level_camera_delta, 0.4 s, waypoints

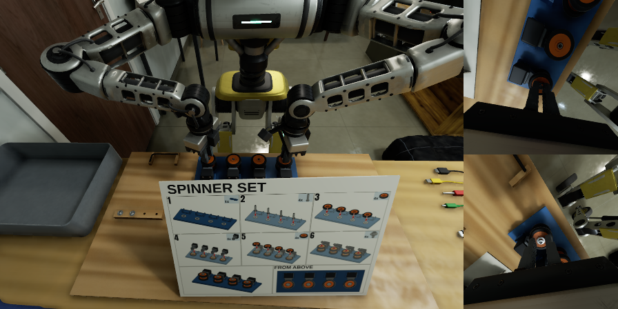R -99 514 405, 0 100 0, 43 0 90, 19. L 142 515 394, -1 100 1, -14 -2 99, 9. Base. Camera 593, -3 78 62, 100 4 0

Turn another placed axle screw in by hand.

R500500500500500500489 L500500500500500500513 B500500500
